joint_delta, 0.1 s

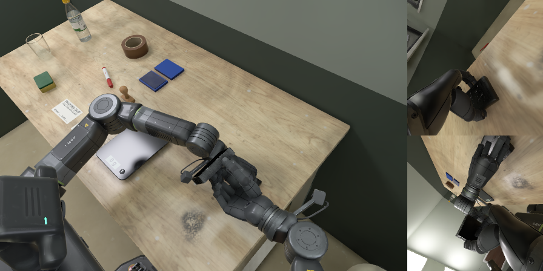R joints -26 117 39 110 21 53 -96, 442 -130 268, 1 84 54, 0 54 -84, 37, tips 18 13 126, 22 88 125, 5 43 114, -11 45 115, -20 38 94. L joints 107 11 -90 85 94 -52 -20, 527 -122 17, 25 0 -97, -1 100 0, 66, tips 15 -5 124, 23 -86 125, 6 -86 125, -10 -40 66, -21 -40 59. Torso joints 172. Camera 242 -351 799, 36 47 -81, 69 -71 -11

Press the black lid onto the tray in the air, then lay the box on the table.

R500500500500500500500485t500505499i500496500m500500500r500500501l500501500 L500500499500500499500484t500486500i500506500m500505499r500500497l500500498
